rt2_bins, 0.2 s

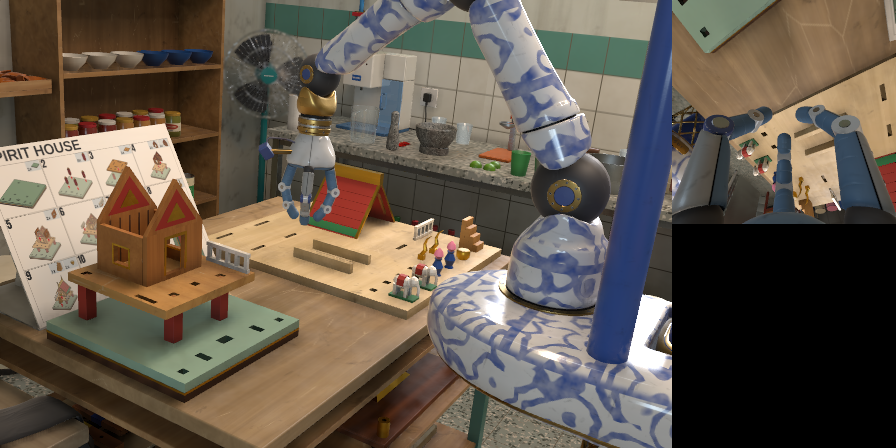R 516 13 160, -1 6 -100, 51 -86 -5, 32, tips 0 -24 147, 21 12 147, -21 12 146. Base. Camera -197 1079 555, 49 -81 -30, -84 -54 8

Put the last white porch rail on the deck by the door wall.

0 124 87 124 124 125 170 198 128 128 128 128 128 128 128 128 128 128 128 128
